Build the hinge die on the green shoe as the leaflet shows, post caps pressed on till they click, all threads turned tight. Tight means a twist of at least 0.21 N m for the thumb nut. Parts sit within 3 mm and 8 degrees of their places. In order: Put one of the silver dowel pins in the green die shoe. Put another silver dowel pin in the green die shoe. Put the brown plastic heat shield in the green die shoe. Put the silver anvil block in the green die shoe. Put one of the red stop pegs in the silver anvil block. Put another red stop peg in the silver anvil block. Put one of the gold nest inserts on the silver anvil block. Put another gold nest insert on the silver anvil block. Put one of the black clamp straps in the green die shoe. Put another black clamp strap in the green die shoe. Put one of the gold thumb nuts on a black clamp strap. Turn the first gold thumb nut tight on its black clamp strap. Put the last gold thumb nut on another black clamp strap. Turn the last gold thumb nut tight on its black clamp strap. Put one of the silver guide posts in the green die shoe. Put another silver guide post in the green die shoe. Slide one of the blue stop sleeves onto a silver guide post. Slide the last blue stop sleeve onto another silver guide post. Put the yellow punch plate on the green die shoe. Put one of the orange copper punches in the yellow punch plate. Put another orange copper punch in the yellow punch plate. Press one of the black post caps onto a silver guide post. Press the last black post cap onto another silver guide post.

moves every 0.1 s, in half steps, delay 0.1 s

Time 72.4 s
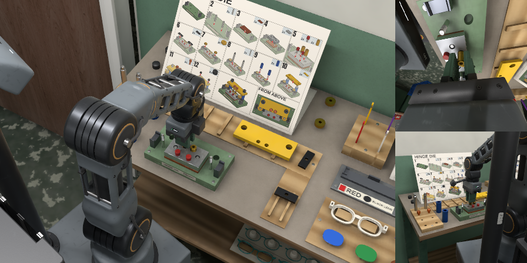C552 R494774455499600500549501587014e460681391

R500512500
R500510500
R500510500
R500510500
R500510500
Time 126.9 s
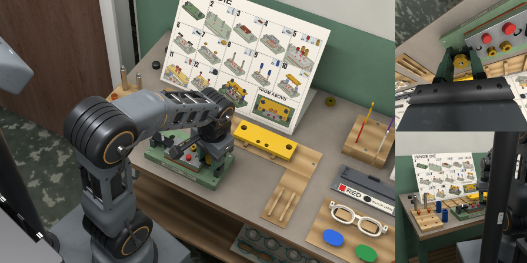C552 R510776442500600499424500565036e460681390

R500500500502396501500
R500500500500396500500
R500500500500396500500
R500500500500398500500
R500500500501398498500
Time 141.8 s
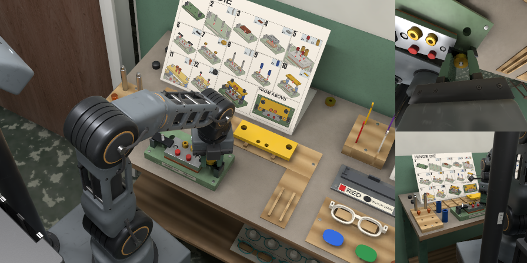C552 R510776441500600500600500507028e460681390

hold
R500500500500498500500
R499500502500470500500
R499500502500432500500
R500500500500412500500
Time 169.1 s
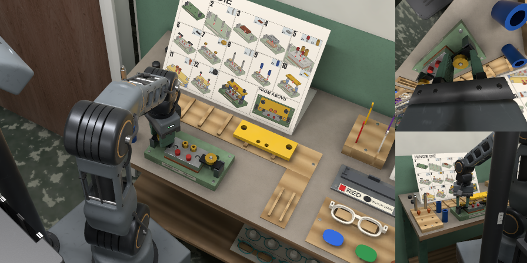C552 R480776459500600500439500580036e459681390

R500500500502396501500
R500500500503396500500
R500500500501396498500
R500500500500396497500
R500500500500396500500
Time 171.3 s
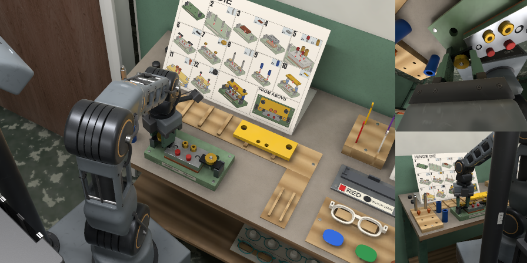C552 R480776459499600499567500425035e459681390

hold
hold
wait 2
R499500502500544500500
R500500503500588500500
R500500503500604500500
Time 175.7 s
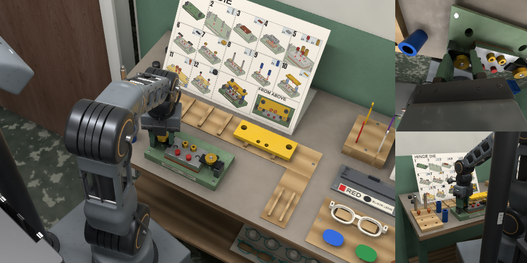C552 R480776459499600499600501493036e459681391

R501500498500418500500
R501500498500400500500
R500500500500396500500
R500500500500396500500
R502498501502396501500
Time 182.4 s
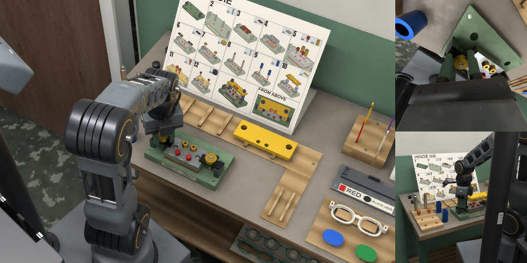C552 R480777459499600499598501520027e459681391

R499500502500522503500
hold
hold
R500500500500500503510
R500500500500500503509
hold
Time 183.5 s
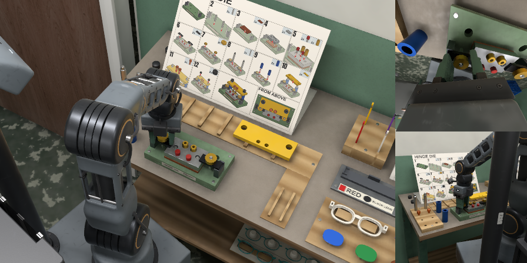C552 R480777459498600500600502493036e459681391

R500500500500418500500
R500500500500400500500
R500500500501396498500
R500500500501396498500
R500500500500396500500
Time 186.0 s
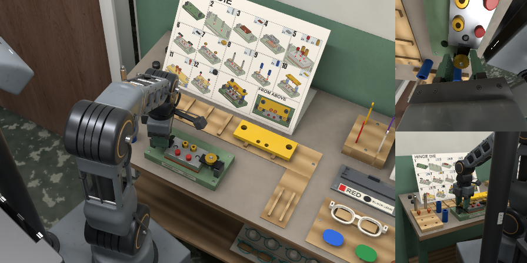C552 R480777459499600501496501400036e459681390

R500502500501396498500
R500500500501404498500
R500500500500440500500
hold
R500500500500498500500
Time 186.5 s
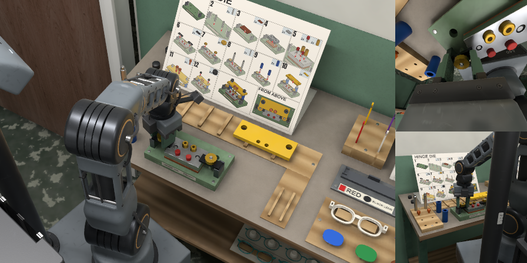C552 R480777459499600500566501425036e459681390

R500498500500500500464
hold
hold
hold
hold
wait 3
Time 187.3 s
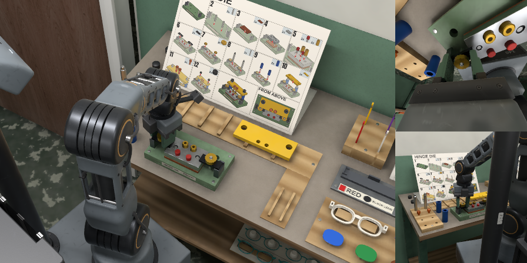C552 R480777459499600500566501425035e459681390

hold
hold
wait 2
R499500502500544500500
R499500502500586500500
R499500502500602500500
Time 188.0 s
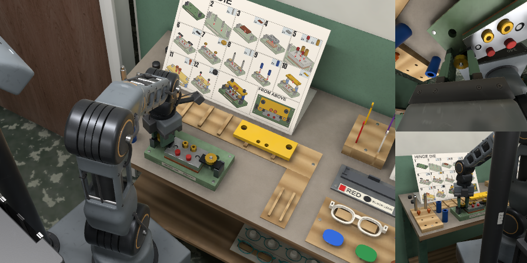C552 R480777459499600500556500417027e459681390

R499500502499602502500
R499502502499602502500
R499502502499602502500
R499502502499602502500
R499502502499604502500
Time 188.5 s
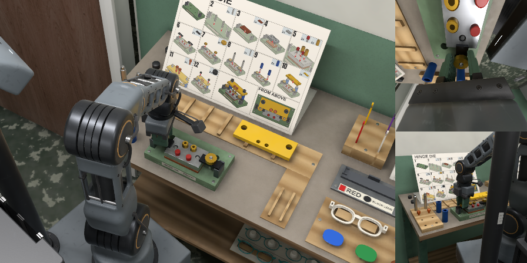C552 R480777459499600500465500406027e459681390

R499502502499604502500
R499502502499602502500
R499502502497604503500
R499502502497604503500
R499502502497602503500
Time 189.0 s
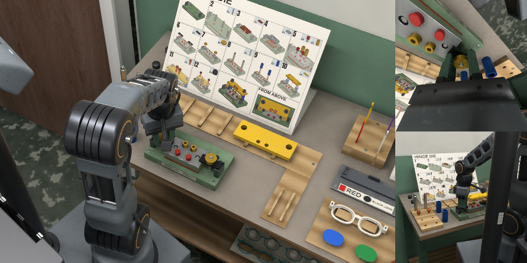C552 R480777459500600500403500476027e459681390

R499502502500604503500
R499502502500604503500
R499502502500602503500
R499502502500602503500
R499502502500604503500
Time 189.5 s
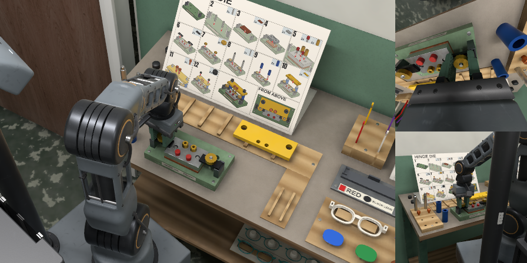C552 R480777459500600499425500566027e459681390

R499502502500604503500
R499502502500602503500
R499502502500602503500
R499502502500600503500
R499502502500582503500
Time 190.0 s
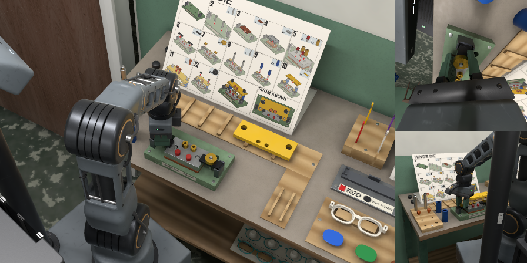C552 R480777459500600499511501599027e459681391

R500502500500564503500
R500502500499556502500
R500502500499552502500
R500502500499552502500
R500502500499552502500
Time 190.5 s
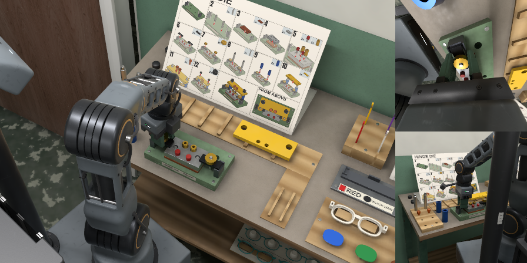C552 R480777459499600500567501574027e459681390

R500502500499552502500
R500500500499550502500
R500500500499532502500
R500500500499512502500
hold
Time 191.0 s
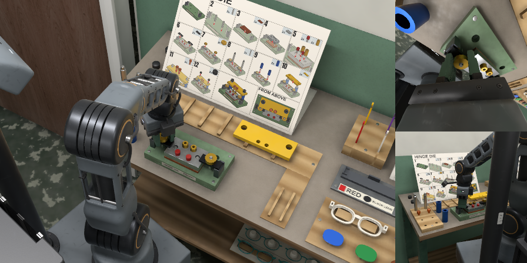C552 R480777459499600500592501540027e459681390

hold
R500500500499502502510
R500500500499502502509
hold
hold
hold
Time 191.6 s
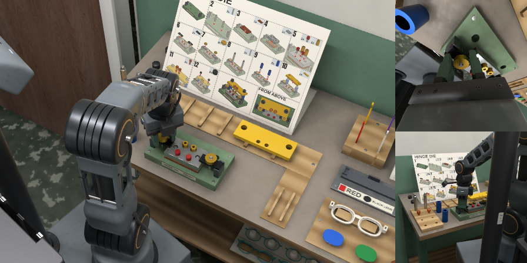C552 R480777459499600500592501539037e459681390

hold
R500490500
R499472502
R494450510
R487436525500498500500
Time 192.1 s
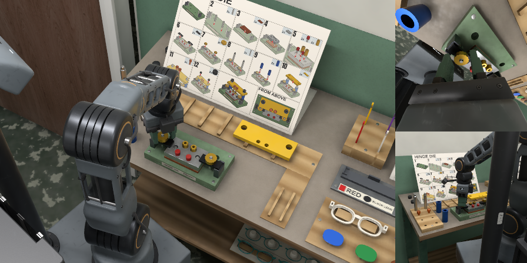C552 R480773459499600499592502538036e459681389

R474434546500496500493
R462440570500494500500
R455452585500494500500
R450464591500494500500
R447476594500492500500
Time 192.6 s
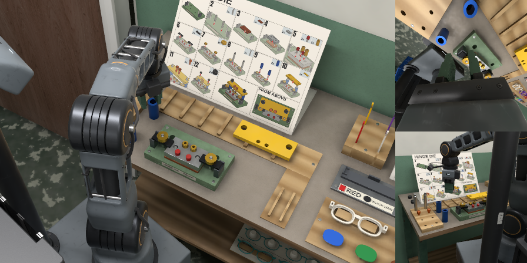C552 R470757476499600499591501542029e460682394

R448484597500492500500
R448494597500494500500
R445504597502494501500
R450516588502492501500
R461524572
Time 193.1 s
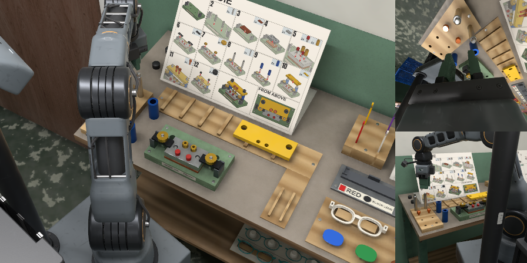C552 R456755502500600499588501548029e458687417

R473530551500496500500
R486530530
R495522512
R499510502
hold
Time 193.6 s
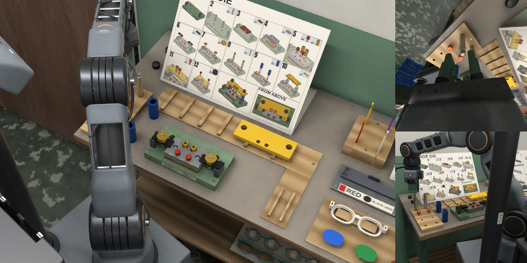C552 R450761512500600499586501551029e456693429

hold
hold
R504510501
R507526504
R506548502
R503560500
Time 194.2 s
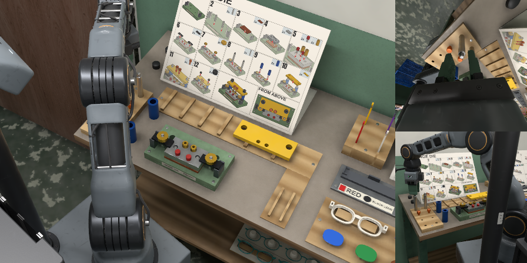C552 R451764512500600499586501551029e456693430

R500544500
R500518500
hold
R500500500
R500500500501500498471
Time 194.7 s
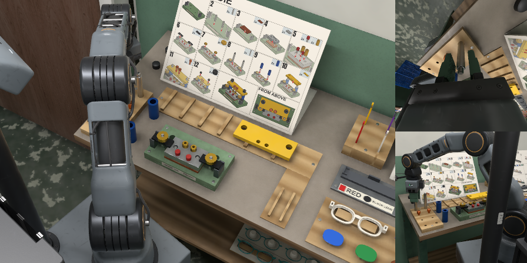C552 R451773512500600499586501551029e456695432

hold
hold
hold
hold
hold
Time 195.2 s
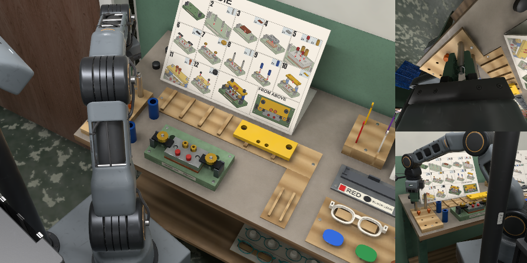C552 R451773512500600499586500551015e456694432

hold
hold
R500482500
R500460500
R501438498
R505422494
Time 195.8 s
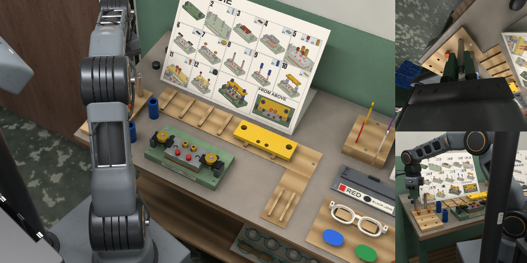C552 R451767512500600499586500551015e456694431

R512410486
R519406474
R532416459
R542430444
R551456430
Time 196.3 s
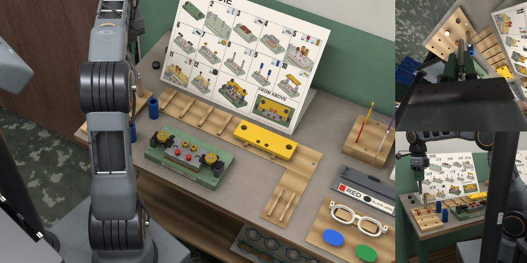C552 R456746506500600500586500551015e458689422

R557482423
R560506419
R560522419
R559538424
R555548428
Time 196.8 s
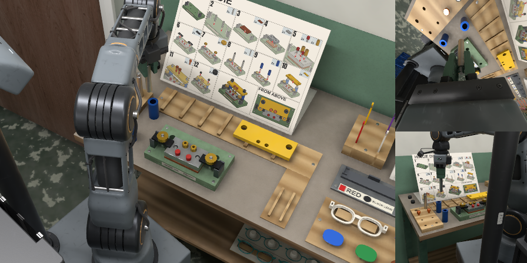C552 R473743484500600500586500551015e460683402

R550558435
R544566441
R533566454
R521558468
R511544483
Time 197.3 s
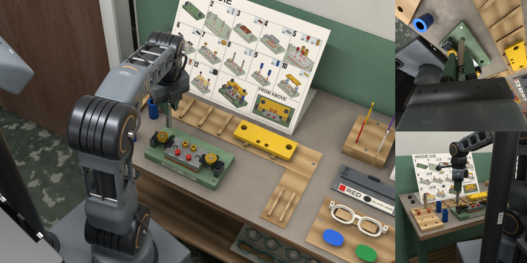C552 R484760469500600499586500551015e460682393

R506530492
R503516497
hold
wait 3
R502500501
R502504501
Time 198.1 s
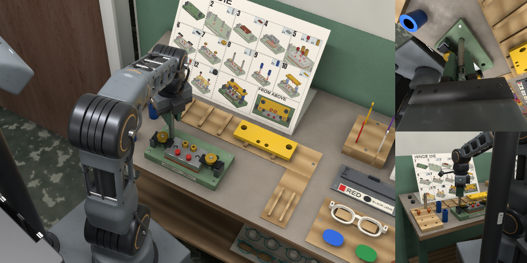C552 R485766467500600499586500551015e460682394

R502508501
R500510500
R500510500
R500510500
R500510500
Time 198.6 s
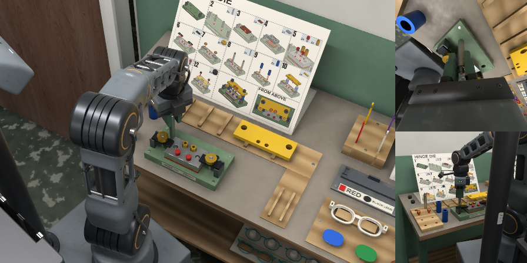C552 R485768467500600499586500551015e461682395

R500508500
R500510500
R500510500
R500510500
R500508500
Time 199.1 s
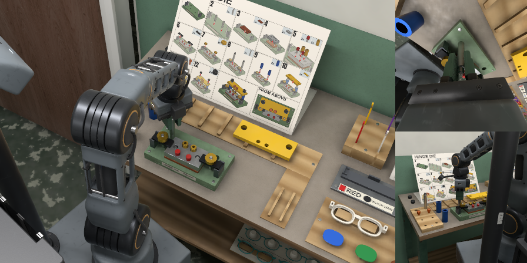C552 R485771467500600499586500551015e461682396

hold
hold
R500500500
hold
hold
hold
R500500500500500500510
R500500500500500500508
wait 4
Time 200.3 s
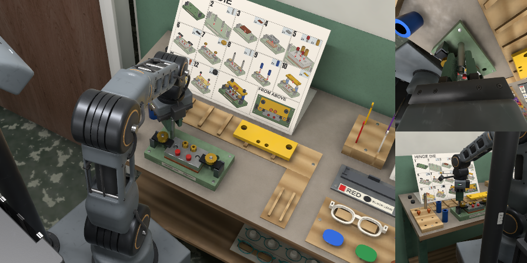C552 R485772467500600499586500551023e461682396

R500494500
R500478500
R497458503
R492438509
R484434526
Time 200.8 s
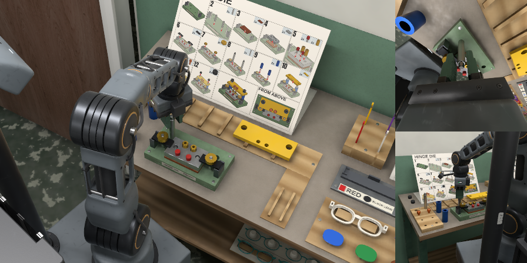C552 R485767467500600499586500551023e461682394

R467446556
R452464580499500502506
R447482588
R447494588
R446504590
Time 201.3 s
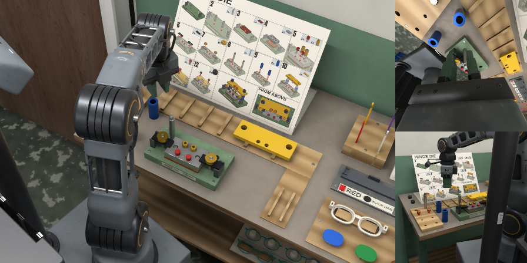C552 R476754483500600499586500551023e461683403

R448512587
R457522573
R469526552
R483528530
R491524514
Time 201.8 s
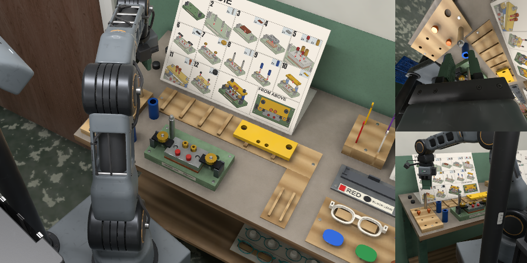C552 R463758503500600498586501551029e460688422

hold
hold
hold
hold
R503510503
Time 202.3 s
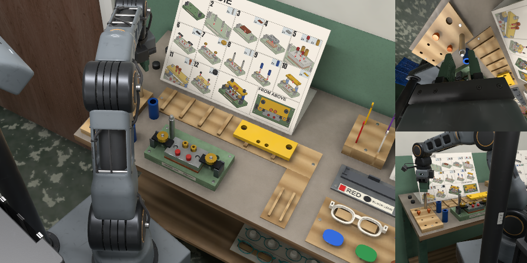C552 R462761505500600499586501551029e460689424

R506524502
R504546501
R500560500
R500546500
R500520500
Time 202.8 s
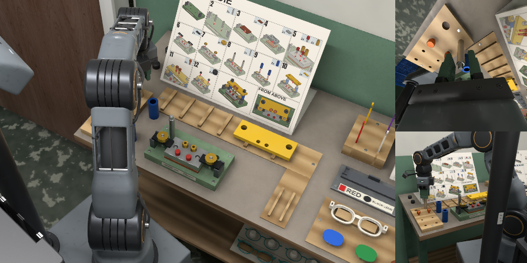C552 R462772505500600499586501551029e460691426

hold
hold
R500500500500500500471
hold
hold
hold
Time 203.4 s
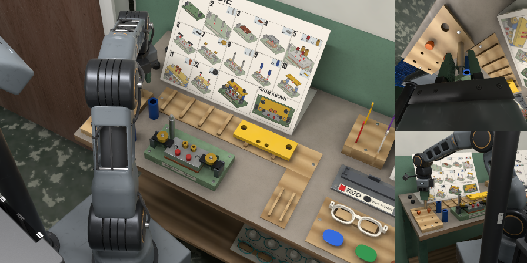C552 R463773505500600499586501551025e460691427

hold
hold
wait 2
R501480498
R503458497
R512436489
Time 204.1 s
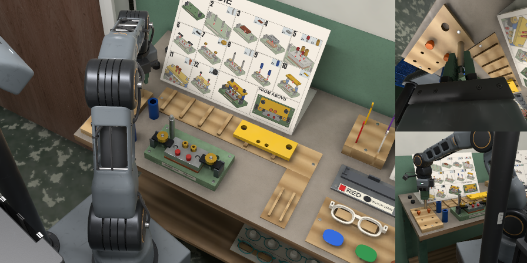C552 R463771505500600499586501551015e460691427

R522426477
R540426458
R556436440
R567450429
R571462424
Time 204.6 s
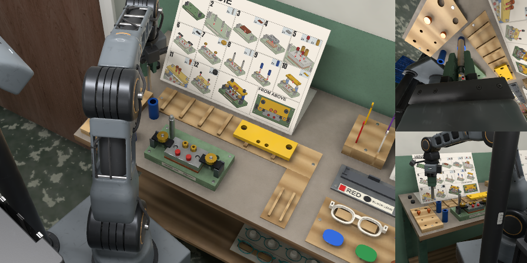C552 R469755499500600499586500551015e462686414

R573472423
R574480421
R575490419
R575500419
R575510419
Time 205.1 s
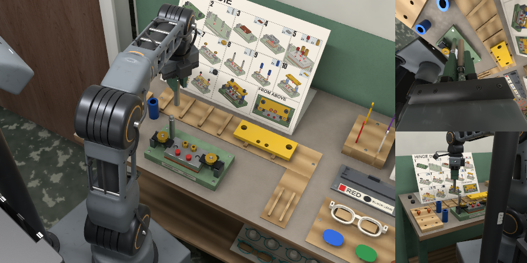C552 R491746476499600500586501551015e462682398

R574522421
R571538424
R565550432500500497500
R547560450
R528562469498500499500
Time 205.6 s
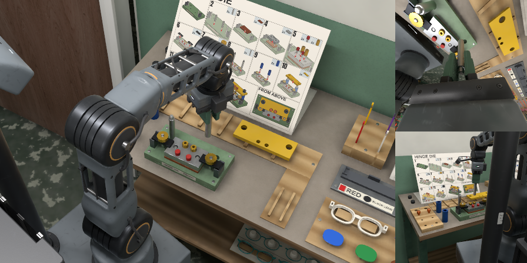C552 R510754455500600500586501551015e460681391

R516550484
R506534492
R501518498
R500506500
hold
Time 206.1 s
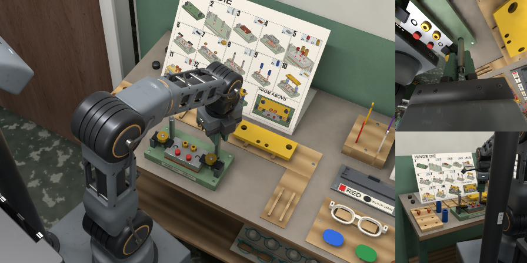C552 R514766451500600499586500551015e462682393

hold
hold
R498500499
R498504499
R498506499
R500508500
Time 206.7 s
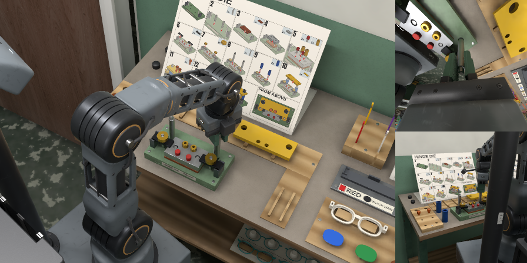C552 R514766451500600499586500551015e462682393

R500508500
R500510500
R500510500
R500508500
R500508500
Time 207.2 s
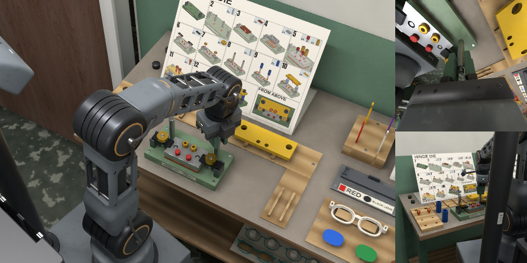C552 R514769451500600499586501551015e463682394

R500508500
R500508500
R500508500
R500508500
R500506500
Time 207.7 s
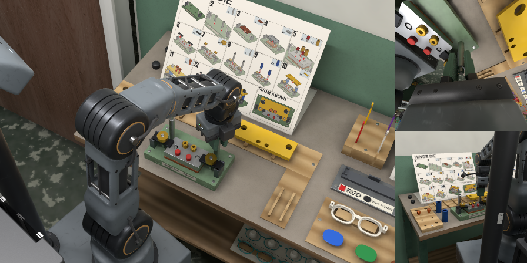C552 R514771451500600499586500551015e464682395

hold
hold
R500504500500500500510
R500504500500500500508
hold
R500502500
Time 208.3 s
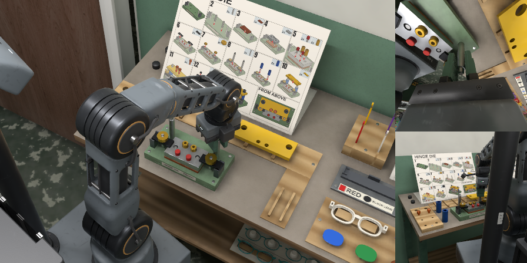C552 R514772451500600499586500551022e464682395

hold
hold
R500490500
R500474500
R497454503500498500500
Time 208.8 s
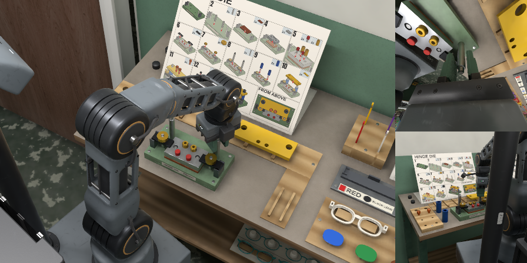C552 R514771451500600499586500551023e464682395

R492438506500494500500
R479440519500486500500
R465458536500474500500
R456478544500468500519
R452490545499466502500
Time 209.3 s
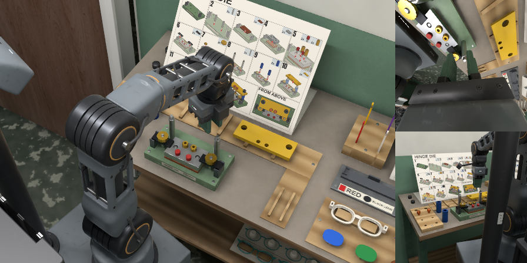C552 R508758456501600499578500563023e460681391

R452496545499466502500
R452502548502466501500
R452506548502466501500
R453508547502466501500
R453512547502466501500
